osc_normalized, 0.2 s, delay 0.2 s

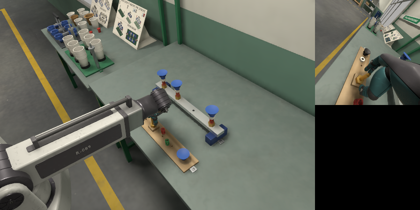R 511 283 74, -1 0 -100, -7 100 0, 42, tips 15 19 122, 23 76 123, 6 76 123, -9 32 78, -19 32 71. Base. Camera 396 -449 862, 14 71 -69, 94 -32 -13

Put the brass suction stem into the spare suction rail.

[0.000, 0.000, -0.062, 0.000, 0.000, 0.000, 0.10, 0.000, 0.000, 0.000, 0.000, 0.000, 0.000, 0.000, 0.000, 0.000, 0.000, 0.000, 0.000, 0.000, 0.000, 0.000, 0.000, 0.000, 0.000]
